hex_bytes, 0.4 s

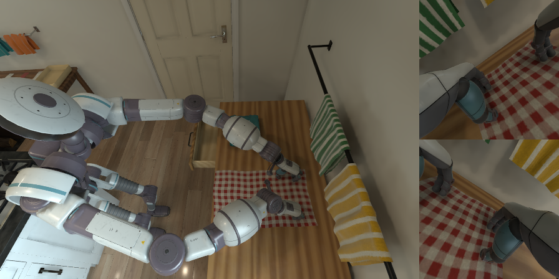R 259 1084 292, -2 100 0, 99 2 -15, 60, tips 21 18 153, 30 98 155, 6 98 155. L 304 1085 487, 0 100 0, -99 0 15, 59, tips 21 -18 153, 30 -99 154, 6 -97 154. Base. Camera 1886, -10 81 58, 99 12 0

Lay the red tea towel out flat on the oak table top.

8047B37408008008007E580080080080080080080080080081285372F7E47FE8007D38008008008007FD80D7FE7F3807800800800
